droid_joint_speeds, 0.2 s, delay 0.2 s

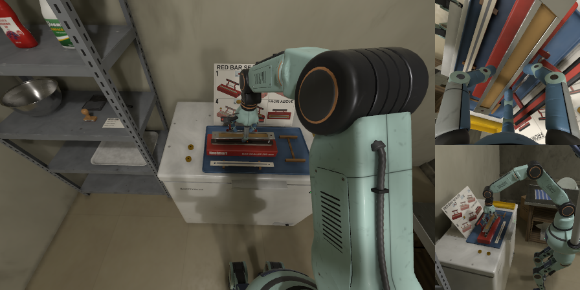R joints -10 31 85 -2 55 12, 539 99 117, 1 0 -100, 100 -2 1, 56, tips 0 -31 146, 32 21 148, -32 21 148. Torso joints 272. Base. Head 0 52. Camera 48 210 665, 62 0 -79, 0 -100 0

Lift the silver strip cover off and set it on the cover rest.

[0.08, -0.02, 0.02, 0.02, -0.01, -0.35, 0.71, 0.000, 0.000, 0.000, 0.000, 0.000, 0.000, 0.000, 0.000, 0.000, 0.000, 0.000, 0.000, 0.00, 0.00, 0.00]
